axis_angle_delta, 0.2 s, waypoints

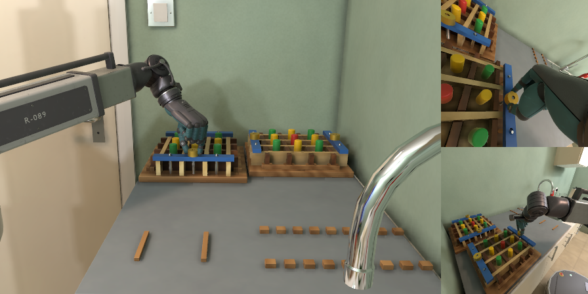R 589 269 1012, 0 0 -100, 72 -69 0, 5, tips 9 28 122, 16 64 122, 7 32 70, -8 28 64, -17 31 56. Base. Camera 367 -769 1338, 26 92 -29, 96 -27 1

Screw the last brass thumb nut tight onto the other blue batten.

position: -0.1 -0.1 0.0; rotation: -0.03 -0.02 -1.00 2.0; gripper: 0.0; thumb: 1.4 3.6 -1.8; index: 0.6 -3.2 -1.3; middle: 0.0 -0.1 0.0; ring: 0.0 0.1 -0.2; little: 0.0 0.0 0.1
base: 0.0 0.0 0.0
